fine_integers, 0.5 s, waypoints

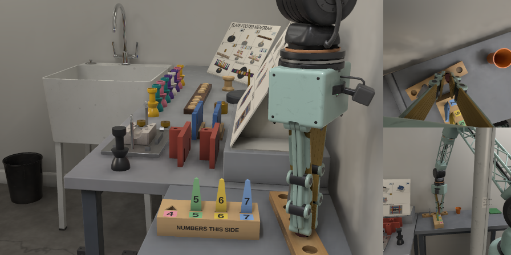R 754 290 48, 3 0 -100, -45 -89 -1, 14. Camera 664 -353 375, -13 95 -28, 99 14 1
75423,28955,4837,-30494,7314,-473,1395

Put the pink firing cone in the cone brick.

74604,29043,11309,-30512,7318,-382,23
